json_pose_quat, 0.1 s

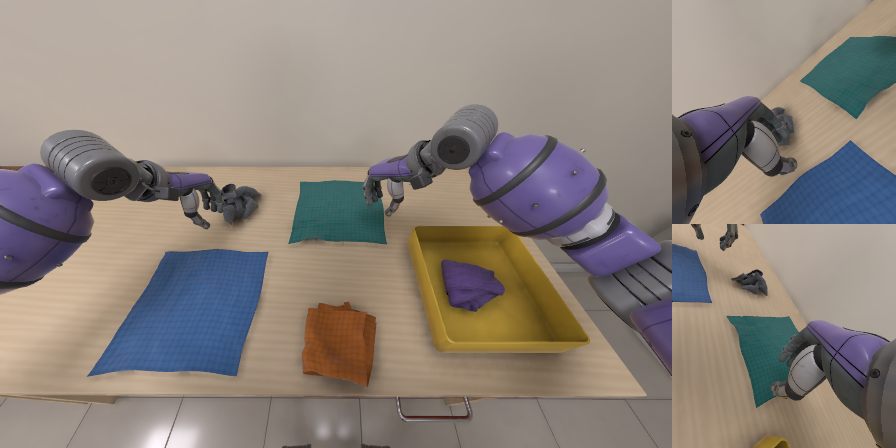R 544 -99 944, 0 0 -100, 76 65 0, 34, tips 15 22 124, 21 72 125, 4 72 125, -13 72 122. L 521 279 933, 1 0 -100, -99 17 -1, 34, tips 15 -22 124, 21 -71 125, 4 -72 125, -12 -72 122. Base. Head 0 48. Camera 172 0 1292, 67 0 -74, 0 -100 0
{"right": {"position": [0.544, -0.099, 0.944], "rotation": [0.002, 0.416, 0.909, 0.000], "gripper": 0.034, "thumb": [0.015, 0.022, 0.124], "index": [0.021, 0.072, 0.125], "middle": [0.004, 0.072, 0.125], "ring": [-0.013, 0.072, 0.122]}, "left": {"position": [0.521, 0.279, 0.933], "rotation": [0.002, -0.645, 0.764, -0.002], "gripper": 0.034, "thumb": [0.015, -0.022, 0.124], "index": [0.021, -0.071, 0.125], "middle": [0.004, -0.072, 0.125], "ring": [-0.012, -0.072, 0.122]}, "base": [0.000, 0.000, 0.000], "head": [0.002, 0.837]}

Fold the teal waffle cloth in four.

{"right": {"position": [0.545, -0.099, 0.944], "rotation": [0.002, 0.420, 0.907, 0.000], "gripper": 0.035}, "left": {"position": [0.522, 0.276, 0.934], "rotation": [0.002, -0.647, 0.763, -0.002]}}
